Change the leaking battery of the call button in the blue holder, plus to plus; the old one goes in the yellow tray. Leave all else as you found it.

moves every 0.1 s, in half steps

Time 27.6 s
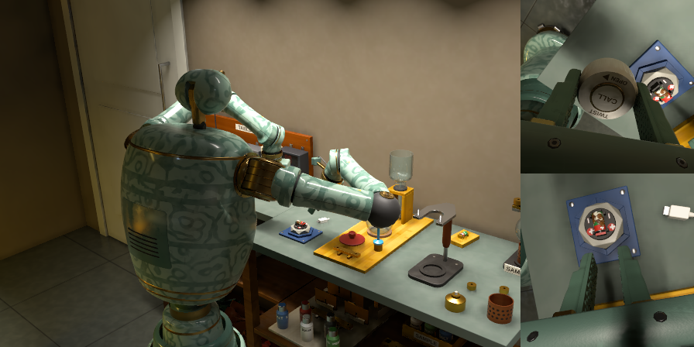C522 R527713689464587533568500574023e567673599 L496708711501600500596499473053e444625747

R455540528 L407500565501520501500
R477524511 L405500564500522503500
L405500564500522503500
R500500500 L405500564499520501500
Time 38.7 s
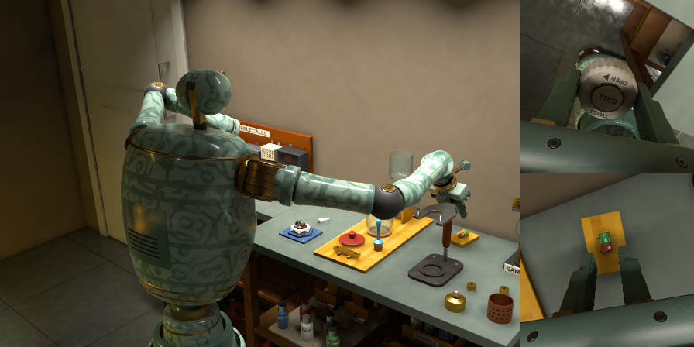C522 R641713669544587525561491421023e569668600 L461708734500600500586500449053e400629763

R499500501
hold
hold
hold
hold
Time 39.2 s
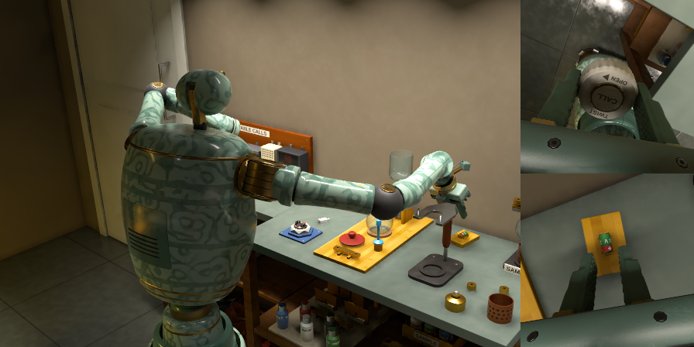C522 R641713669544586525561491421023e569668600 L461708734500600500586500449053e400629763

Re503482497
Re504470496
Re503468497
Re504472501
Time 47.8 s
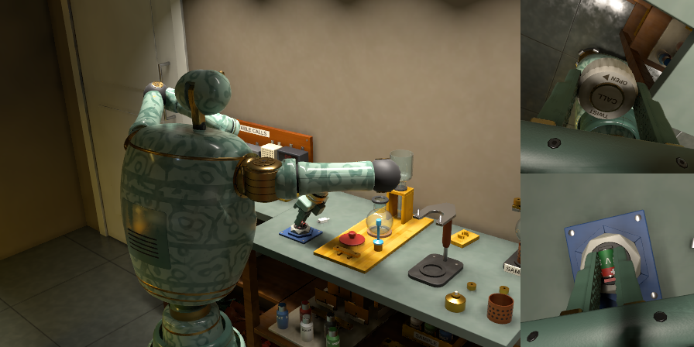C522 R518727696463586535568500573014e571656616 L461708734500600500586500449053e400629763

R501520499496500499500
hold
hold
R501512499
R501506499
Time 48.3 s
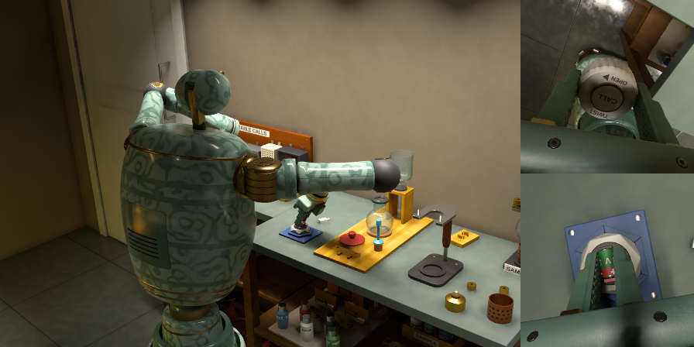C522 R518727696463586535568500573014e571656616 L461708734500600500586500449053e400629763

R501504499
R500502500499500499511 L504498496
L521500484
R500498500 L544502470
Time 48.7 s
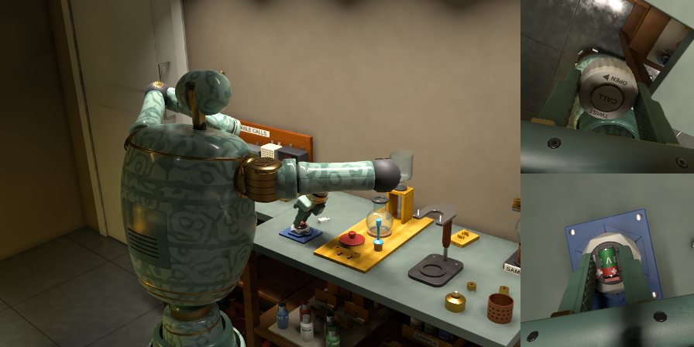C522 R518727696463586534568500573025e571656616 L463708733500600500586500449053e402629763

R500488500 L572506450
R503474497500500500540 L593506435
R518454484500500500540 L600506428e626508462
R538438473500500500515 L602506426
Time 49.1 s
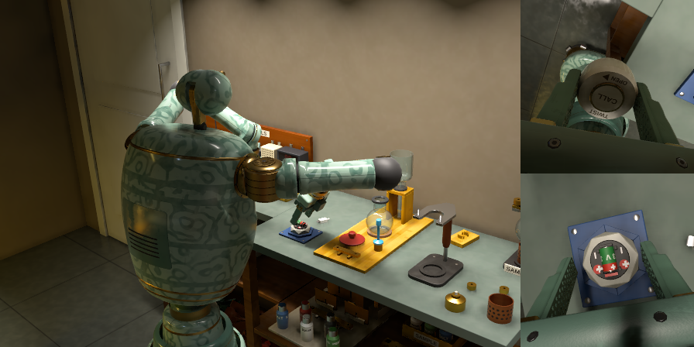C522 R519722695463586534568500573065e571653614 L481710721499600500586501449053e426628758

R554436460 L602508426
R565444452 L602508426
R575458448 L602512426
R579472443499500499500 L600520431
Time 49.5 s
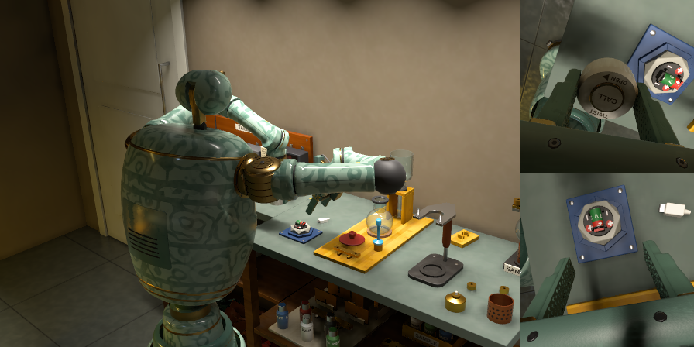C522 R533710685463586534568500573070e570649597 L504712706499600500586501449053e449631745

R583480442 L588544438
R581482442 L571566449500502497500
R564484453 L541562470
R548488466 L516546490
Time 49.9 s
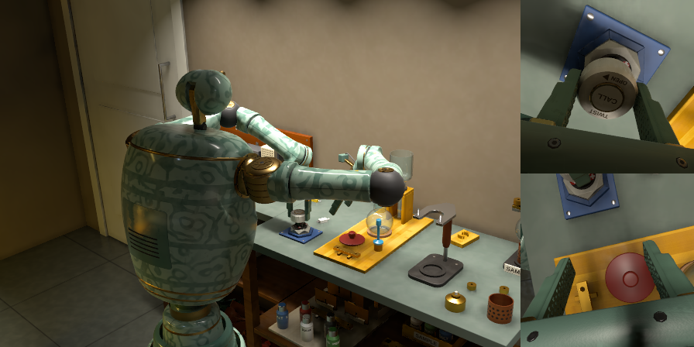C522 R550705674463586534568500573070e566650583 L519723695499600500586501448053e463642733

R525494483 L501528501
L499520501
L499512501
L499504501
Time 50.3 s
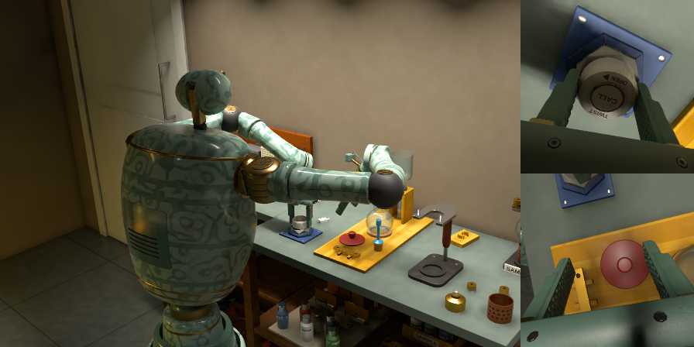C522 R553705672463587534568500573070e565650581 L519728695500600500586499448053e464645733

hold
hold
hold
L499508501501516501500
L499512501501536501500
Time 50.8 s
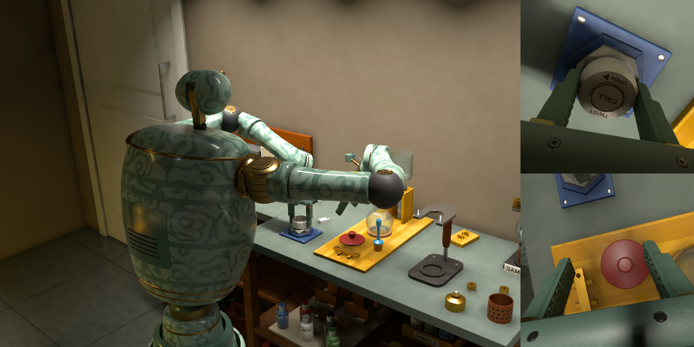C522 R553705672464587534568500573070e565650581 L519728695500600500583500445053e464646733

L499512501501566501500
L499512501501592501500
L499512501500604500500
L499512501500606500500
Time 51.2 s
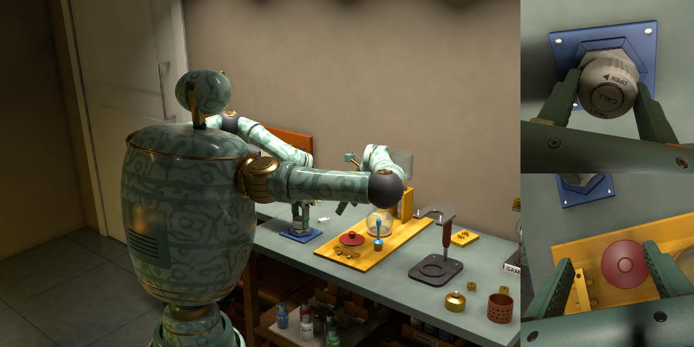C522 R553705672464587534568500573070e565650581 L519728695500600500537500407053e463651735

L499512501501606501500
L499512501501606501500
L499512501500606500500
L499512501500608500500
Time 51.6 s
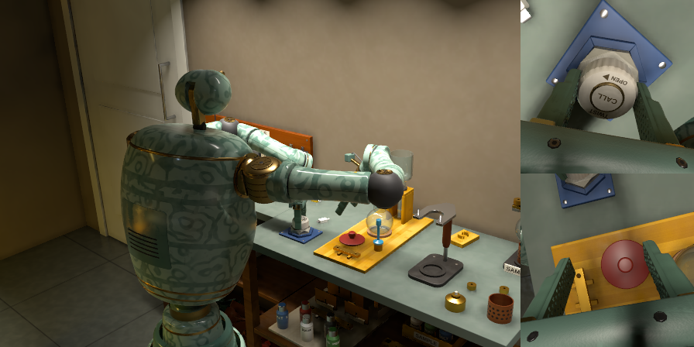C522 R553705672464587534568500573070e565650581 L519728695501600500461500408053e462658736

L499512501500608500500
L499512501500606500500
L499512501500606500500
L499512501500604500500
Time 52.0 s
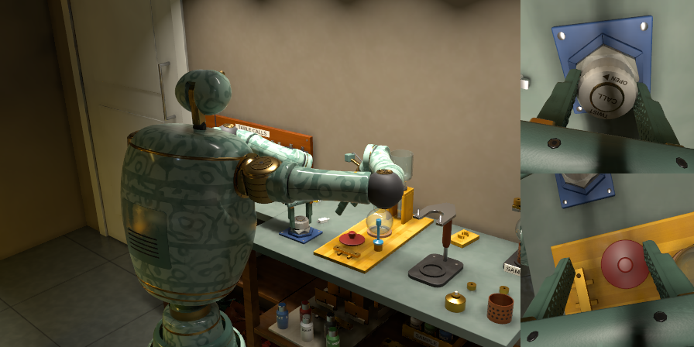C522 R553705672464587534568500573070e565650581 L519728695500600500407500463053e461664736

L499512501500606500500
L499512501500606500500
L499510501500606500500
L499510501500606500500
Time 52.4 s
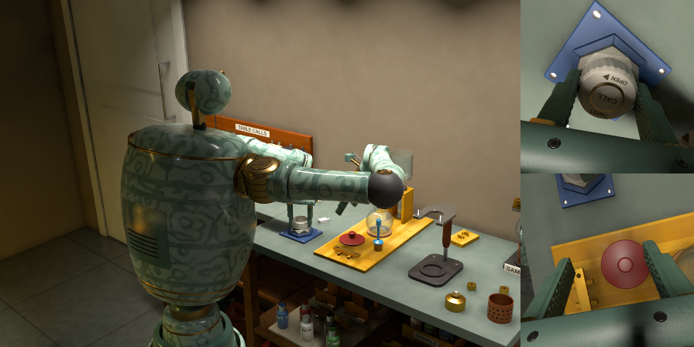C522 R553705672464587534568500573070e565650581 L519728695500600500408500539053e460669736

L499510501500608500500
L499510501500608500500
L500510500500606500500
L500510500500606500500
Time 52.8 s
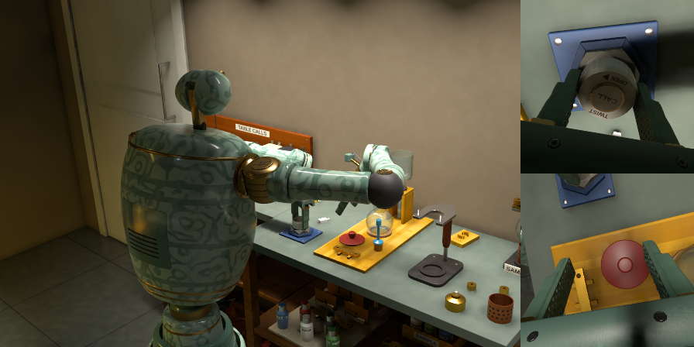C522 R553705672464587534568500573070e565650581 L519728695500600500462500593053e459674735

L500510500500606500500
L500510500500606500500
L500510500500608500500
L500510500499602501500
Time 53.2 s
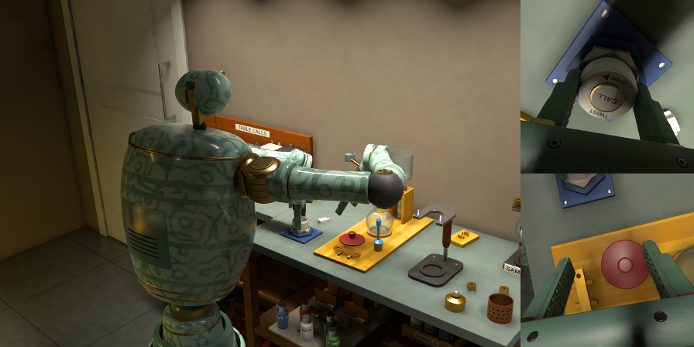C522 R553705672464587534568500573070e565650581 L519728695500600500538500592053e458678734

L500506500499580501500
L500502500500554500510
L500500500500526500500
hold
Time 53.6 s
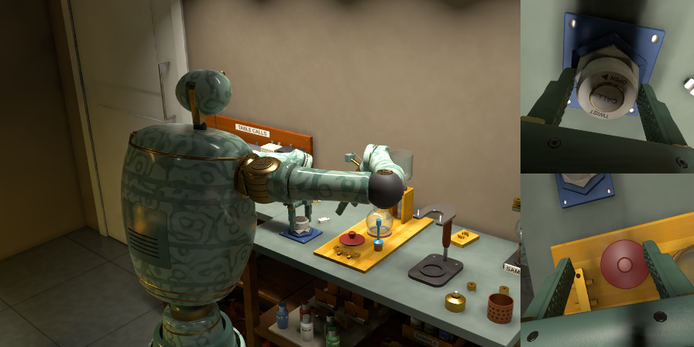C522 R553705672464587534568500573070e565650581 L519728695500600500573500569063e458681733

L499498499500502500500
hold
hold
hold
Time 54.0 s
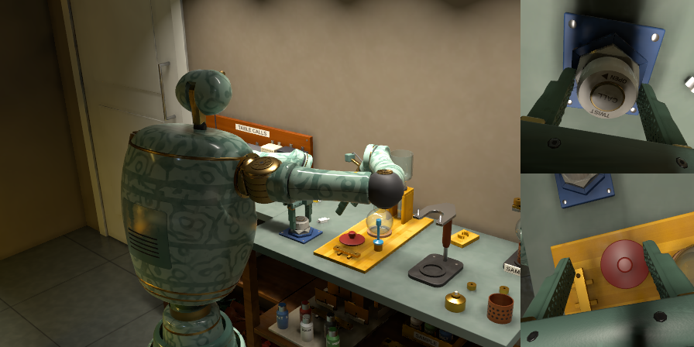C522 R553705672464587534568500573070e565650581 L519728695500600500573500568063e458681732

L499500501500456500500
L499500501500410500500e500488506
L500500500500394500500
L499500499500392500500
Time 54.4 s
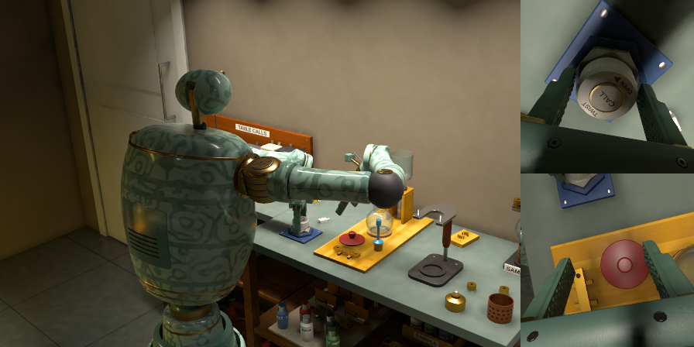C522 R553705672464587534568500573070e565650581 L519729695499600500520500598063e458678733

L499498499501394499500
L499500499501392499500
L500500500500392500500
L500498500500394500500
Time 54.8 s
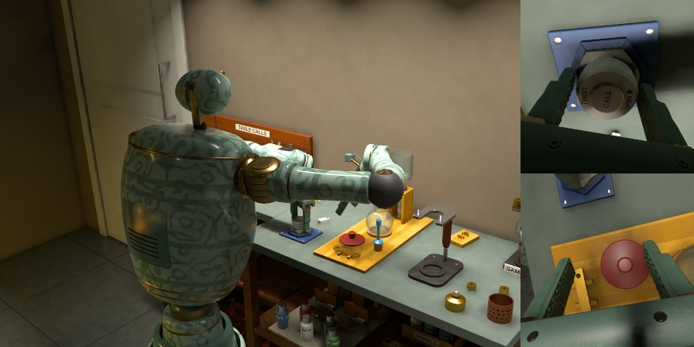C522 R553705672464587534568500573070e565650581 L519728695500600500443500582063e459673735

L500498500500394500500
L499500499500392500500
L497500500500392500500
L499498499501394499500
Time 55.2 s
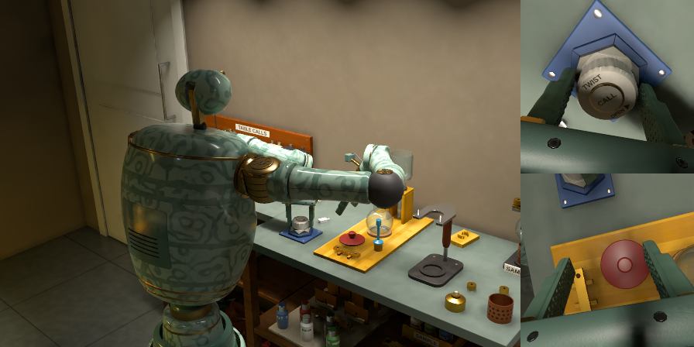C522 R553705672464587534568500573070e565650581 L519729695500600500401500517063e460667736

L500498500501392499500
L500500500500394500500
L499500501500394500500
L499498501500392500500
